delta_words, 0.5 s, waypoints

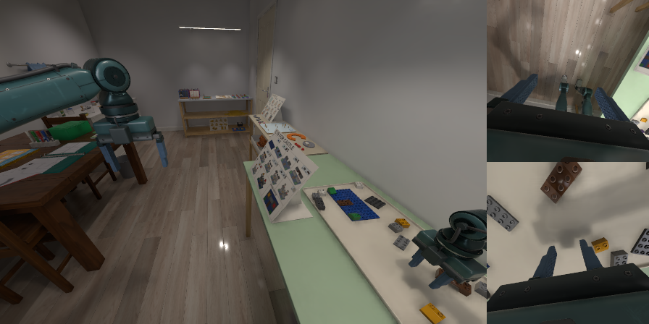R 518 511 237, 0 100 -1, 12 -1 -99, 46. L -274 225 371, 0 100 0, 98 0 19, 110. Base. Camera 570, 0 51 86, 100 0 0

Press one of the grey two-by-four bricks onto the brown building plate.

R left 42 up 17 near 72 tipaway 0 L up 1 near 1 tipaway 0 B499500500
